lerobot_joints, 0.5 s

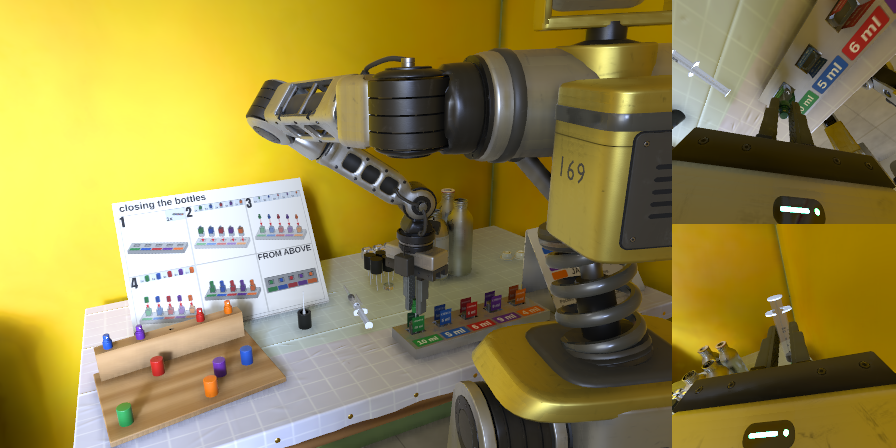R joints 10 55 -30 117 -35 -40 86, 538 -291 1045, 100 0 -2, 0 -100 0, 15. L joints 89 33 -129 114 -110 55 -144, 333 137 829, 0 0 -100, -79 -61 0, 15. Torso joints 473. Base. Camera -532 367 1293, 94 -9 -31, -11 -99 -4
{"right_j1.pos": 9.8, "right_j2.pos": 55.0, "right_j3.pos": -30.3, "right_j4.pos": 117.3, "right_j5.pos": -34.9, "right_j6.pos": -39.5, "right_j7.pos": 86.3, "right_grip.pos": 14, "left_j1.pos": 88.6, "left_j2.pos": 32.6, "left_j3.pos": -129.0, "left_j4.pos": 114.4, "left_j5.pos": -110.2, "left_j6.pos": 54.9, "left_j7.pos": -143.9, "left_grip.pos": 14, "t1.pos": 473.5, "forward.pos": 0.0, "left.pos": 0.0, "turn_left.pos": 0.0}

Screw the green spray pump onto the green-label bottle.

{"right_j1.pos": 9.9, "right_j2.pos": 55.0, "right_j3.pos": -30.3, "right_j4.pos": 117.2, "right_j5.pos": -34.8, "right_j6.pos": -39.6, "right_j7.pos": 86.3, "right_grip.pos": 0, "left_j1.pos": 89.4, "left_j2.pos": 31.8, "left_j3.pos": -130.4, "left_j4.pos": 114.2, "left_j5.pos": -109.9, "left_j6.pos": 53.8, "left_j7.pos": -154.6, "left_grip.pos": 8, "t1.pos": 473.2, "forward.pos": -0.2, "left.pos": 0.0, "turn_left.pos": 0.0}
